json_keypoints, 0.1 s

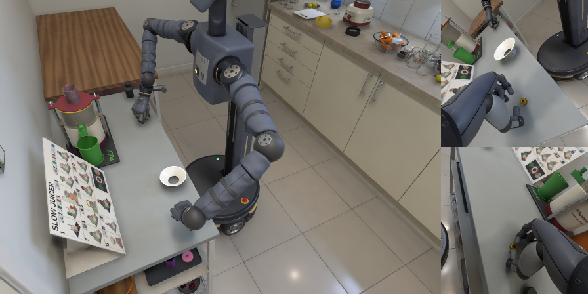R 364 -206 736, 3 2 -100, 70 72 4, 4, tips 19 32 106, 18 59 108, 7 44 66, -10 41 58, -21 40 52. L 385 480 776, 1 -4 -100, -1 100 -4, 16, tips 17 -25 106, 17 -69 108, 6 -43 74, -10 -40 66, -22 -39 60. Base. Camera 560 1033 1718, -34 -63 -69, -90 44 4
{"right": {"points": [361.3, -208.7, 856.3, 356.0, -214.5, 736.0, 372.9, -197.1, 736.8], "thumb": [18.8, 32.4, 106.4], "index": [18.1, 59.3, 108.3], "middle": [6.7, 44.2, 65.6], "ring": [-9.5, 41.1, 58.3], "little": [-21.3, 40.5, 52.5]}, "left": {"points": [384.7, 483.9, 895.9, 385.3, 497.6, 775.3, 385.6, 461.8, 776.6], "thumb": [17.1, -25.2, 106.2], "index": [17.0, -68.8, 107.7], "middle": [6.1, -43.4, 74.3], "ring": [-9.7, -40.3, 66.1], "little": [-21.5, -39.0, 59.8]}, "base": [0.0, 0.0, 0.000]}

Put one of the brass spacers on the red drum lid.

{"right": {"points": [361.4, -209.0, 855.6, 357.6, -213.3, 735.3, 371.5, -199.0, 736.0], "thumb": [19.8, 49.5, 96.5], "index": [22.4, 40.7, 96.5], "middle": [6.6, 44.1, 63.2], "ring": [-10.5, 41.8, 56.8], "little": [-21.3, 41.2, 50.8]}, "left": {"points": [384.8, 483.7, 895.8, 385.4, 497.3, 775.3, 385.7, 461.7, 776.5], "thumb": [17.5, -25.4, 106.1], "index": [17.4, -69.0, 107.1], "middle": [6.0, -43.5, 73.8], "ring": [-9.5, -40.3, 66.1], "little": [-21.1, -38.3, 59.4]}}
